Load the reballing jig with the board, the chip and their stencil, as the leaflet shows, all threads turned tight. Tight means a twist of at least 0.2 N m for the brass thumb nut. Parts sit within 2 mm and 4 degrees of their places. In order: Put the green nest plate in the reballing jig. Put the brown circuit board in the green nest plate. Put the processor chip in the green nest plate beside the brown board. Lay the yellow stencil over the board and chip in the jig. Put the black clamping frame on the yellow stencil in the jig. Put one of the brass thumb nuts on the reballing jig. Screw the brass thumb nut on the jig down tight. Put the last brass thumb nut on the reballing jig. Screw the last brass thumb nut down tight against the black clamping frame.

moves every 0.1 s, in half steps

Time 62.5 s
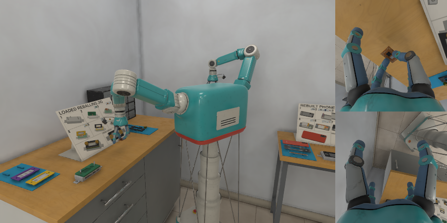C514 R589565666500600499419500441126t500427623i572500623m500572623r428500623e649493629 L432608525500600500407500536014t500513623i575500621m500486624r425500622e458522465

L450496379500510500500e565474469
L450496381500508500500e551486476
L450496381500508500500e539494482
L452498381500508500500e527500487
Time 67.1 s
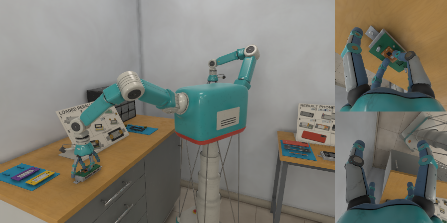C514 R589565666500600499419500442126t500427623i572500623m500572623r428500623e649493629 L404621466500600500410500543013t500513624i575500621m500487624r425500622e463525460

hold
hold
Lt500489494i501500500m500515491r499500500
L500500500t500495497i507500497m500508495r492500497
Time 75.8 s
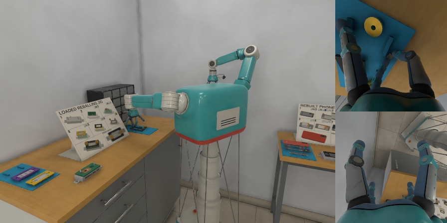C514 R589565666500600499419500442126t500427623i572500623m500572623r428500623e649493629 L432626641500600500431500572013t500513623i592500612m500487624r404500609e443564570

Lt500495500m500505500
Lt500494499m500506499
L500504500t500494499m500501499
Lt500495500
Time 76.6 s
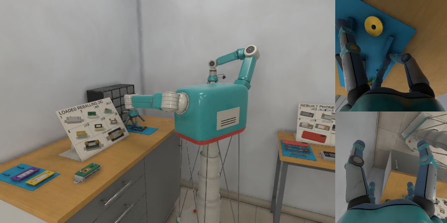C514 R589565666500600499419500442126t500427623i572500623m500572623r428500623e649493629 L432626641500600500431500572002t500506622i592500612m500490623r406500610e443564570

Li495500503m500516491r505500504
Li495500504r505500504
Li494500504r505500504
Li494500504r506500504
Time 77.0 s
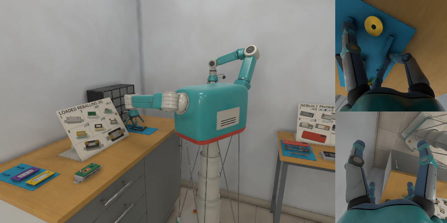C514 R589565666500600499419500442126t500427623i572500623m500572623r428500623e649493629 L432626641500600500431500572002t500506622i586500617m500490623r412500615e443564570

hold
L500498500t500491495i495500503r505500503
L500492500r506500503
L500482500
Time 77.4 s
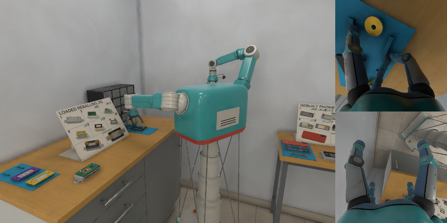C514 R589565666500600499419500442126t500427623i572500623m500572623r428500623e649493629 L432626641500600500431500572002t500506623i581500620m500491623r419500619e443564570

L501474498i498500501r505500503
L501470498r505500502
L501472498
L502480499
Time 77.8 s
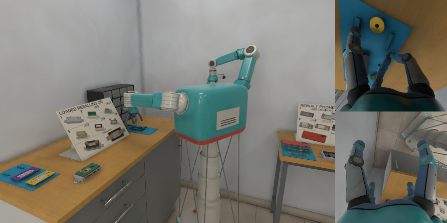C514 R589565666500600499419500442126t500427623i572500623m500572623r428500623e649493629 L432620641500600500431500572002t500507623i579500621m500491623r424500621e442561569

hold
Li499500500
hold
L501494498i498500501
L504478493i497500501
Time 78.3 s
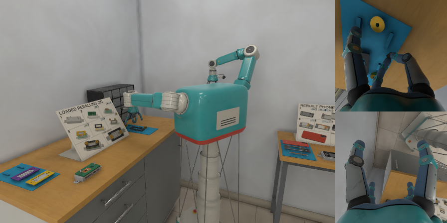C514 R589565666500600499419500442126t500427623i572500623m500572623r428500623e649493629 L432620641500600500431500572002t500507623i577500621m500491623r425500621e442560569

L510458482
L523440457
L535434433
L539436409
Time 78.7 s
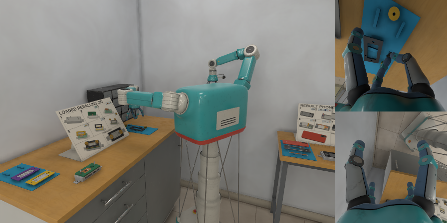C514 R589565666500600499419500441126t500427623i572500623m500572623r428500623e649493629 L437608631500600500431500573002t500507623i575500622m500491623r425500621e435554560

L540442395
L530452384
L518460378499498498500
L504470374499488498500
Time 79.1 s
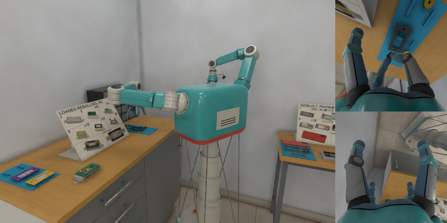C514 R589565666500600499419500441126t500427623i572500623m500572623r428500623e649493629 L442598606500600501430499571002t500507623i575500622m500491623r425500621e427548538

L492480372498480499500
L481488373498474499500
L475494374500472500500
L471500372500470500500
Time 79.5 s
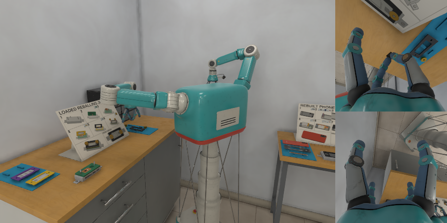C514 R589565666500600499419500441126t500427623i572500623m500572623r428500623e649493630 L439596582499600500419499559002t500507623i575500622m500491623r425500621e426542510

L471506374499472498500
L468508376499478498500
L469510378500484500500
L468512376500490500500
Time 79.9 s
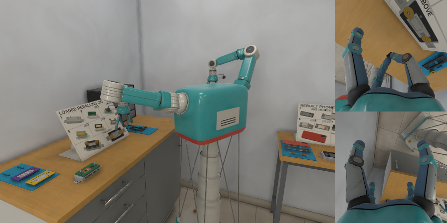C514 R589565666500600499419500441126t500427623i572500623m500572623r428500623e649493629 L431599552500600501410500543002t500507623i575500622m500491623r425500621e437534484

L468514376
L468514378e580456428
L469516378
L470516376
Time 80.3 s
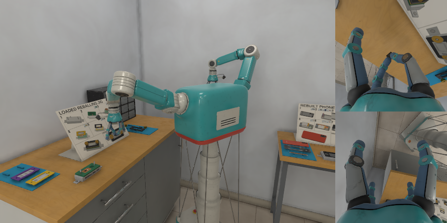C514 R589565666500600499419500441126t500427623i572500623m500572623r428500623e649493629 L424603526500600500410500543002t500507623i575500622m500491623r425500621e455524467

L470518376
L468520376
L470520376e545490476
L469522378
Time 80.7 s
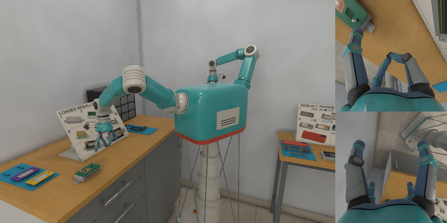C514 R589565666500600499419500441126t500427623i572500623m500572623r428500623e649493629 L418607503500600500409500542002t500507623i575500622m500491623r425500621e467519461

L471522381
L476522393
L481522411
L484520435
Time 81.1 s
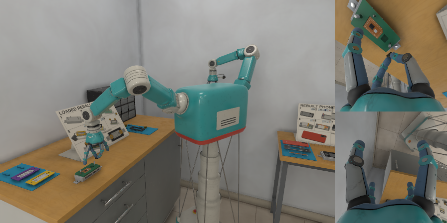C514 R589565666500600499419500442126t500427623i572500623m500572623r428500623e649493630 L412613478500600500409500543002t500507623i575500622m500491623r425500621e470519459

L489516459
L495508482
hold
L500498500
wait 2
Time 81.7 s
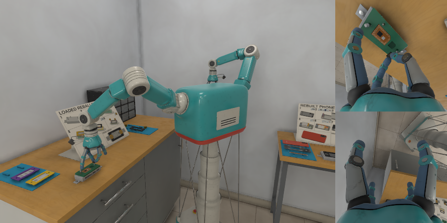C514 R589565666500600499419500442126t500427623i572500623m500572623r428500623e649493629 L411615474500600500410500543002t500507623i575500622m500491623r425500621e469520459

L492504498
L484510497
L482516497
L485520495
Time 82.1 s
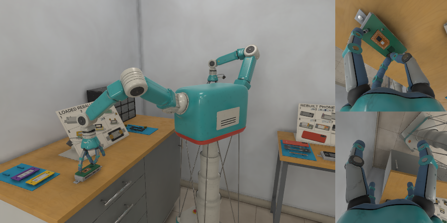C514 R589565666500600499419500442126t500427623i572500623m500572623r428500623e649493629 L408617474500600500410500543002t500507623i575500622m500491623r425500621e466522460

L492516498
L498510499
hold
hold
